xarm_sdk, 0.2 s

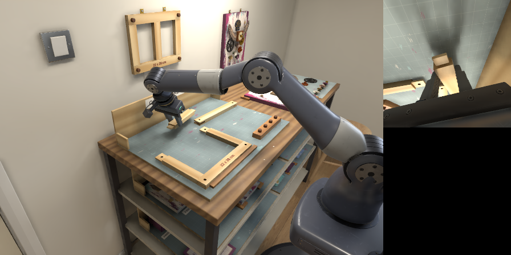R 685 92 63, 8 -43 -90, 98 17 0, 33. Base. Camera 80 702 535, 56 -66 -50, -76 -65 1
arm.set_servo_cartesian([684.6, 92.0, 63.3, 179.8, 26.2, 100.0])
arm.set_gripper_position(255)
base.move(0.0, 0.0, 0.0)

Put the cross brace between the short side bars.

arm.set_servo_cartesian([658.8, 96.6, 66.5, 179.9, 26.2, 110.0])
arm.set_gripper_position(185)
